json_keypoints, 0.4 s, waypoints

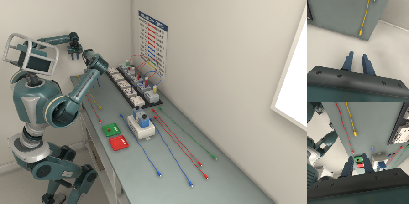R 379 -61 177, -14 -43 -89, 96 -29 -1, 28. L 529 434 174, 10 34 -93, -96 29 0, 28. Base. Camera -396 -1267 973, 62 56 -55, 68 -73 2
{"right": {"points": [396.0, -9.2, 283.7, 356.7, -54.4, 177.0, 402.3, -68.2, 176.7]}, "left": {"points": [516.9, 393.4, 286.3, 506.0, 441.2, 174.2, 551.6, 427.6, 174.1]}, "base": [0.0, 0.0, 0.000]}

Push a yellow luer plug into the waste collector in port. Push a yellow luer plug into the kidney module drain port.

{"right": {"points": [395.3, -13.9, 161.4, 356.2, -59.2, 54.7, 401.6, -73.2, 54.6]}, "left": {"points": [516.8, 386.1, 165.8, 505.6, 434.1, 53.7, 552.0, 420.1, 53.6]}}
